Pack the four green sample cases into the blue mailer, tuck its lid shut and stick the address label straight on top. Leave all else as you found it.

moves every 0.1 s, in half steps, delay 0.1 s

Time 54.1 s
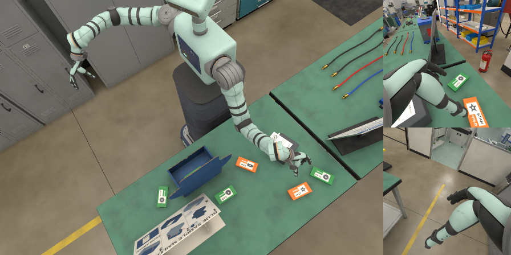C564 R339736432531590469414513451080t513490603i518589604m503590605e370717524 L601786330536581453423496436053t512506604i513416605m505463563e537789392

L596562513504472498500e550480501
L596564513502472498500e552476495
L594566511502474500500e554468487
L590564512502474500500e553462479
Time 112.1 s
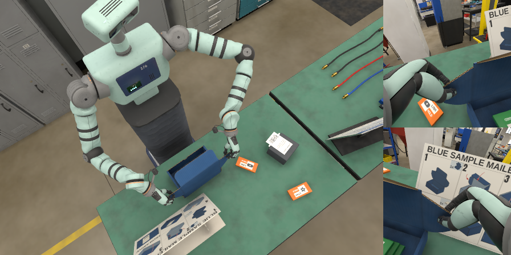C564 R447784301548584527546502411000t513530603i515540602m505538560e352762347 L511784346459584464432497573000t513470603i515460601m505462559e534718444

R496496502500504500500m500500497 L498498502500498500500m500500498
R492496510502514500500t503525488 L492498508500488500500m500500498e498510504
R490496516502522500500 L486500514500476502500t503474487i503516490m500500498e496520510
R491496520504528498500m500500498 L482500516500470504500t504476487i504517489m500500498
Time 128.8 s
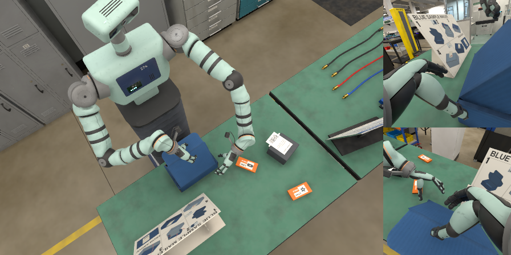C564 R468771350527583549555528421054t512506604i518573605m503573605e374756340 L500803343437577501518514597081t512509603i518413605m503413605e518720411

R500504508 L492508506
R498510518502500500500 L484522512500502500500
R497516528 L478530517
R495522534498500500500 L476530517
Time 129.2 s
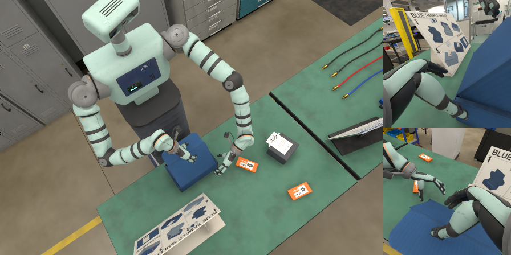C564 R468773352527583549554529421054t512506604i518573605m503573605e374758342 L498807345437577501519514597081t512509603i518413605m503413605e518723411

R493522530490500492500 L478528517
R491516522480500485500 L478528517
R490514514471502481500 L480522513
R490514512471502479500 L484516510502502500500
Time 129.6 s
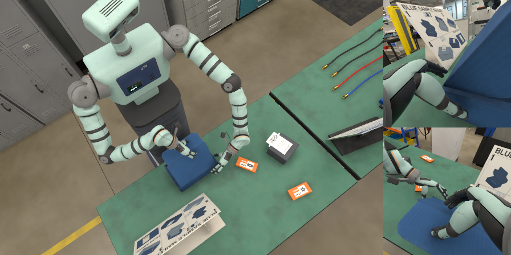C564 R468777358533585540556516419055t512506604i518573605m503573605e369763347 L494814348436577501519514597081t512509603i518413605m503413605e516728413

R490516512471500479500 L490508506
R490516512471500479500 L496502502500500498500
R490518510471500479500
R492518510469500479500
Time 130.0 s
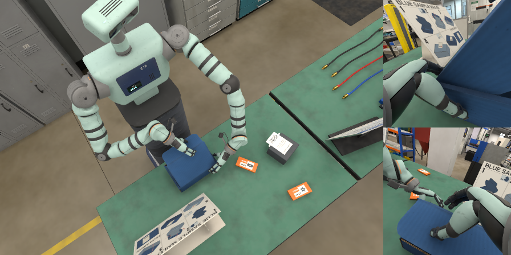C564 R466781359547586521556489418056t513504604i518573605m503573605e362766352 L492816349437578502520513597081t512509603i518412605m503413605e516729413

R492520510469500479500t499502500
R494522508471500479500e472506515
R496526504473500481500t499503500e478506511
R498528502476500483500e482506512
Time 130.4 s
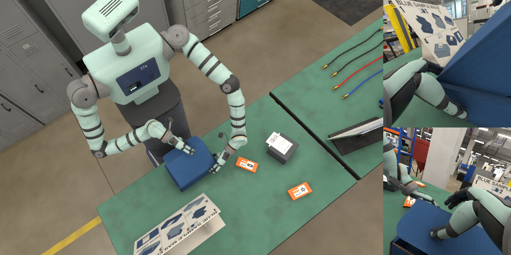C564 R465785361558582504553466422056t513504604i518573605m503573605e357768356 L492816349437578502520513597081t512509603i518412605m503413605e516729413

R500530496
R506528490t498504500
R510526486508500504500
R512522484516500512500
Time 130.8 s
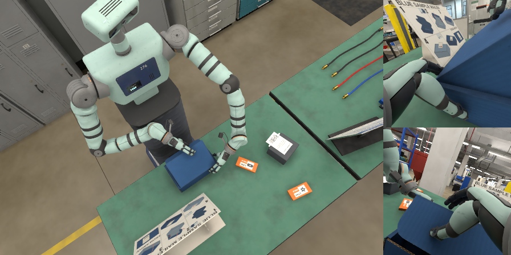C564 R466792360563577497551455426056t514504604i518573605m503573605e355769357 L492816349437578502520513597081t512509603i517412605m503413605e516729413

R510514486512500510500 Li500502501
Rt497504501
hold
Rt497505500 Li501502501
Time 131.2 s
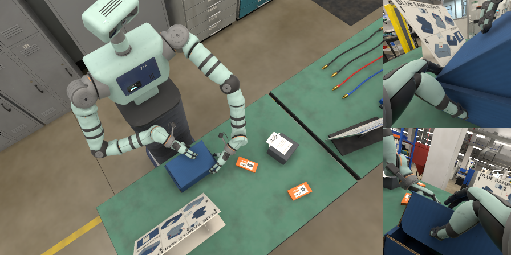C564 R468794358559580503553464423056t514505604i518573605m503573605e357768356 L492816349437578502520513597081t512509603i517412605m503413605e516729413

Rt497505500
R500508498500502502500
R498516498502502504500
R496520498 Li501503501
